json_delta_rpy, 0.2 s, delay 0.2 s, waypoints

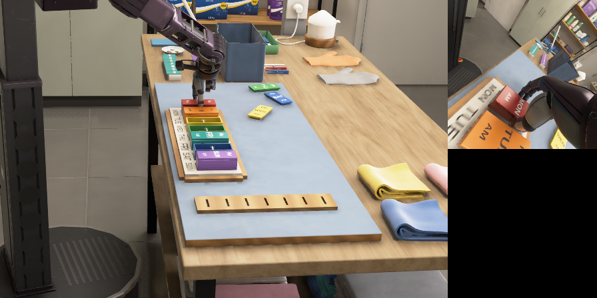R 319 -346 69, 0 0 -100, 26 97 0, 42, tips 13 13 105, 20 67 105, 6 67 105, -9 36 47, -19 35 43. Base. Camera -393 -2088 773, 38 83 -41, 92 -39 5

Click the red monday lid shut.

{"arm": {"position": {"x": -0.1, "y": -0.1, "z": 14.8}, "rotation": {"roll": -0.2, "pitch": 0.0, "yaw": -0.2}, "grip": 0.34, "thumb": {"thumb_x": -0.1, "thumb_y": 11.2, "thumb_z": 0.0}, "index": {"index_x": 0.0, "index_y": -11.7, "index_z": 0.1}, "middle": {"middle_x": -1.0, "middle_y": -12.0, "middle_z": 0.0}, "ring": {"ring_x": 1.0, "ring_y": -1.5, "ring_z": 8.4}, "little": {"little_x": 0.9, "little_y": -2.0, "little_z": 7.2}}, "base": {"forward": 0.2, "left": 0.6, "turn_left": 0.0}}
